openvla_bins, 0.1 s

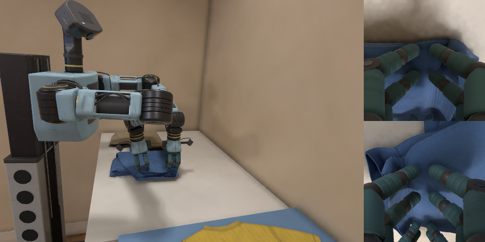R -172 203 962, 12 94 31, -27 -27 92, 10, tips 18 -13 131, 19 13 131, -19 13 131, -19 -13 131. L -46 206 996, -8 96 25, 28 27 -92, 10, tips 19 13 131, 19 -13 131, -19 -13 131, -19 13 131. Base. Camera 492, 7 -96 -26

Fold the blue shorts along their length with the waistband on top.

128 130 129 128 128 128 23 128 128 128 128 128 128 128 128 128 128 128 128 128 131 129 128 128 128 24 128 128 128 128 128 128 128 128 128 128 128 128 128 128 128
